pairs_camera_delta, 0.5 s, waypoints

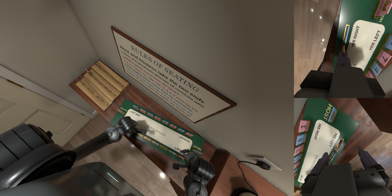R 221 359 650, 0 37 93, 23 90 -36, 94. L -99 212 762, 0 37 93, 46 -82 33, 2. Base. Camera 1673, 0 -37 -93

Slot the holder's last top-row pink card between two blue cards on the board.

R: position x=+0 y=+0 z=+0 | L: position x=-1 y=+1 z=+5 rotation rx=+0.1 ry=+0.0 rz=+0.0 grip=-2 | base forward=+0 left=+0 turn_left=+0.0
